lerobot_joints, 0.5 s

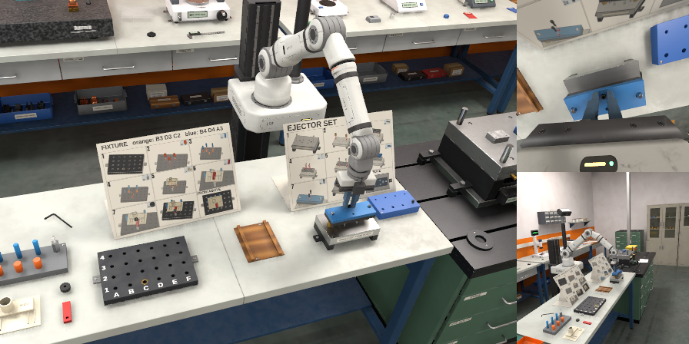R joints -5 46 85 0 48 -166, 676 48 118, 0 -1 -100, 16 99 -1, 15. Torso joints 562. Base. Camera 1645 -670 1150, -72 29 -63, 32 95 8
{"j1.pos": -4.5, "j2.pos": 46.5, "j3.pos": 85.4, "j4.pos": -0.4, "j5.pos": 48.1, "j6.pos": -166.2, "grip.pos": 13, "t1.pos": 562.0, "forward.pos": 0.0, "left.pos": 0.0, "turn_left.pos": 0.0}

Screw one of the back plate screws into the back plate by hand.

{"j1.pos": -4.5, "j2.pos": 46.4, "j3.pos": 85.3, "j4.pos": -0.3, "j5.pos": 48.2, "j6.pos": -156.9, "grip.pos": 5, "t1.pos": 562.0, "forward.pos": 0.1, "left.pos": 0.1, "turn_left.pos": 0.0}
